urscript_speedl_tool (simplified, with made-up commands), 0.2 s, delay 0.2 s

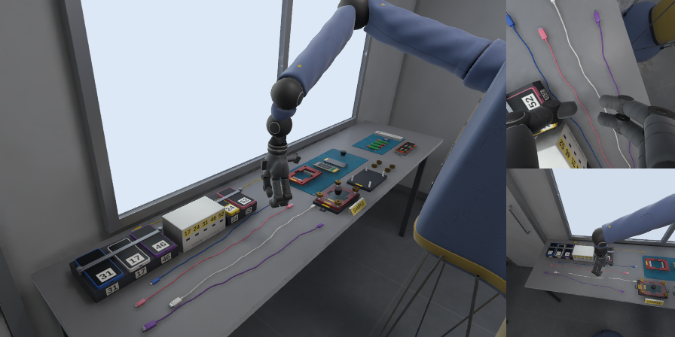R 88 563 916, 0 100 0, 34 0 -94, 32, tips 0 -32 159, 15 22 160, -15 22 160. Base. Camera 707, 2 44 90, 100 -4 0

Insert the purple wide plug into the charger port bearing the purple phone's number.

speedl(in_tool([0.016, 0.027, 0.077, -0.01, 0.00, -0.50]), a=5)
rq_move(218)
set_thumb([0.000, 0.011, -0.005])
set_index([0.000, -0.003, -0.005])
set_middle([0.000, -0.003, -0.005])
set_base([0.000, 0.000, 0.00])
